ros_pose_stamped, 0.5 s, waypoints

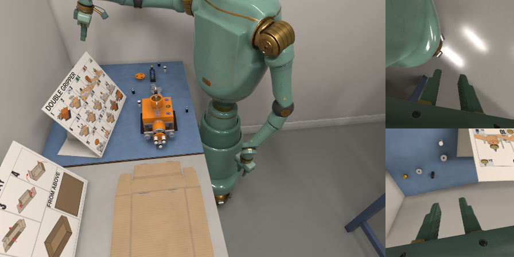R 521 -483 1111, 29 -15 -95, 48 88 1, 32. L 73 282 483, 0 0 -100, 2 100 0, 30. Base. Camera 815 705 1638, -45 -54 -71, -79 62 3
right_pose: {position: {x: 0.5208, y: -0.4833, z: 1.1105}, orientation: {x: 0.243, y: 0.956, z: -0.036, w: 0.161}}
right_gripper: {position: 0.0317}
left_pose: {position: {x: 0.0734, y: 0.2823, z: 0.4828}, orientation: {x: -0.008, y: -1.000, z: -0.001, w: 0.001}}
left_gripper: {position: 0.0295}
base: {forward: 0.0000, left: 0.0000, turn_left: 0.000}

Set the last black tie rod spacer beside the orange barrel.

right_pose: {position: {x: 0.5488, y: -0.5830, z: 1.0805}, orientation: {x: 0.374, y: 0.907, z: -0.069, w: 0.180}}
left_pose: {position: {x: 0.0736, y: 0.2823, z: 0.4828}, orientation: {x: -0.008, y: -1.000, z: -0.001, w: 0.001}}
